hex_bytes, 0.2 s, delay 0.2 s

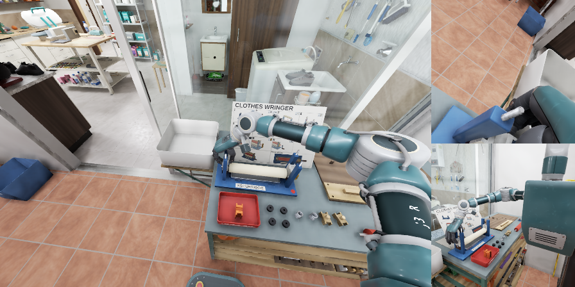R 41 527 400, 13 99 -4, -98 13 13, 23, tips 14 26 124, 21 64 125, 3 64 125, -12 89 126, -26 90 107. Base. Camera 636, 0 72 69, 100 0 0

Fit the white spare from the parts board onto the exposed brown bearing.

8008008008008008009C98007997FF8018838037FF88E80280086D7EE7FE8397F6800800800
